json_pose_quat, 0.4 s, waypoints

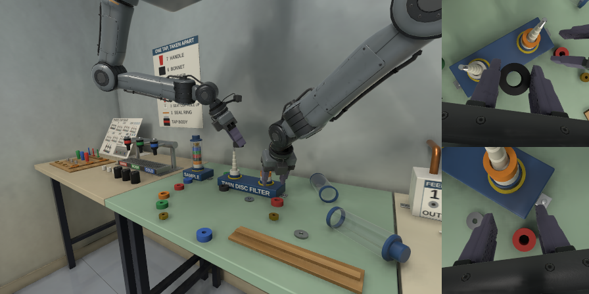R 282 -99 876, 41 34 -85, 64 -77 0, 52. L 289 38 997, 40 -34 -85, -64 -77 0, 39. Base. Camera -367 -381 1130, 78 60 -19, 60 -80 -4
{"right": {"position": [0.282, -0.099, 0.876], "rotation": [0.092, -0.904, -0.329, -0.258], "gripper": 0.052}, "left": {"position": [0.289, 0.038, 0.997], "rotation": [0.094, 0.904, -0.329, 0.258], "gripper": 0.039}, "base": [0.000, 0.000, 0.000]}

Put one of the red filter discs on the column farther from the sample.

{"right": {"position": [0.264, -0.121, 0.861], "rotation": [0.094, -0.904, -0.328, -0.259]}, "left": {"position": [0.338, -0.045, 0.997], "rotation": [0.093, 0.904, -0.329, 0.258], "gripper": 0.029}}
